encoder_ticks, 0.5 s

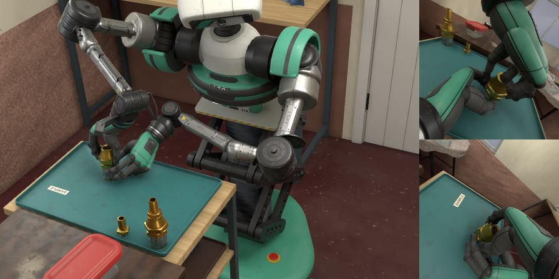R joints 139 27 -122 103 104 -105 161, 488 -169 71, 0 -1 -100, -12 -99 0, 43, tips 16 17 124, 24 74 125, 7 75 125, -10 43 56, -22 42 51. L joints 77 12 -88 116 -3 -88 152, 486 -163 34, 46 -73 -50, -84 -54 1, 33, tips 14 -23 124, 24 -71 124, 6 -72 125, -10 -43 56, -22 -42 51. Torso joints 142. Base. Camera 1493 730 1019, -71 -41 -57, -47 88 -6
3629,2352,657,3223,3236,851,3874,43,16,17,124,24,74,125,7,75,125,-10,43,56,-22,42,51,2924,2189,1042,3367,2017,1042,3778,33,14,-23,124,24,-71,124,6,-72,125,-10,-43,56,-22,-42,51,142,0,0,2048

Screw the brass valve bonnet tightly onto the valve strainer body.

3744,2175,403,3065,3603,946,4004,48,16,14,124,24,77,125,7,78,125,-10,43,56,-21,41,51,2925,2187,1042,3362,2016,1042,3778,18,16,-45,118,23,-63,123,6,-64,123,-11,-44,55,-22,-42,51,142,0,0,2048
